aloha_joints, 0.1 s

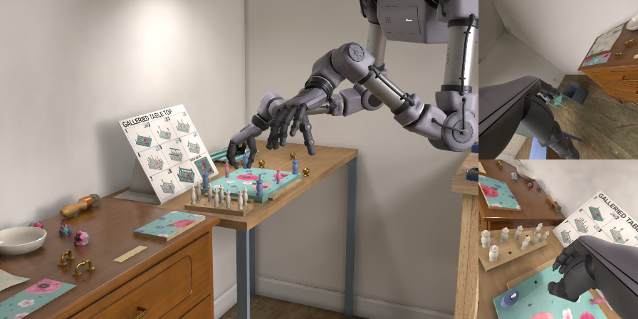R joints -10 18 98 9 -51 16, 429 -387 114, 1 1 -100, 99 -17 0, 24, tips 15 27 124, 22 67 126, 5 66 125, -11 40 66, -27 38 59. L joints 0 8 130 155 87 -164, 466 288 316, 12 34 -93, -88 -40 -26, 96, tips 15 12 123, 26 -105 124, 5 -106 125, -16 -106 122, -40 -102 103. Torso joints 667. Base. Camera 866 1571 604, -21 -95 -23, -98 22 -1
[0.000, 0.137, 2.269, 2.700, 1.513, -2.866, 1.00, 0.015, 0.012, 0.123, 0.026, -0.105, 0.124, 0.005, -0.106, 0.125, -0.016, -0.106, 0.122, -0.040, -0.102, 0.103, -0.180, 0.315, 1.712, 0.160, -0.889, 0.271, 0.25, 0.015, 0.027, 0.124, 0.022, 0.067, 0.126, 0.005, 0.066, 0.125, -0.011, 0.040, 0.066, -0.027, 0.038, 0.059, 0.667, 0.000, 0.000, 0.000]

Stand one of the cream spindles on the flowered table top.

[0.000, 0.139, 2.269, 2.703, 1.515, -2.864, 1.00, 0.015, 0.012, 0.123, 0.026, -0.105, 0.124, 0.005, -0.106, 0.125, -0.016, -0.106, 0.122, -0.040, -0.102, 0.103, -0.013, 0.209, 1.575, 0.092, -0.917, 0.212, 0.26, 0.015, 0.027, 0.124, 0.022, 0.067, 0.126, 0.005, 0.066, 0.125, -0.011, 0.040, 0.066, -0.027, 0.038, 0.059, 0.667, 0.000, 0.000, 0.000]
